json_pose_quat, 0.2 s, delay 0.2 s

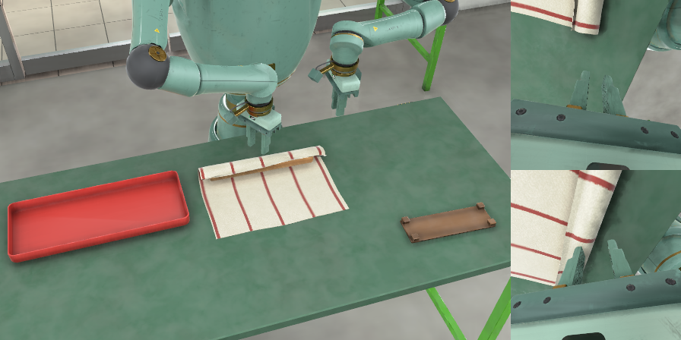R 311 -85 70, 0 -1 -100, -89 -45 0, 36. L 325 133 140, -1 0 -100, -99 10 1, 20. Base. Camera 1360 -515 1104, -66 26 -70, 37 93 0
{"right": {"position": [0.311, -0.085, 0.070], "rotation": [0.004, 0.852, -0.523, 0.002], "gripper": 0.036}, "left": {"position": [0.325, 0.133, 0.140], "rotation": [0.005, 0.669, -0.743, -0.002], "gripper": 0.020}, "base": [0.000, 0.000, 0.000]}

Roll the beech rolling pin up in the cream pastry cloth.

{"right": {"position": [0.302, -0.084, 0.055], "rotation": [0.003, 0.852, -0.524, 0.001]}, "left": {"position": [0.325, 0.133, 0.139], "rotation": [0.005, 0.669, -0.743, -0.003]}}
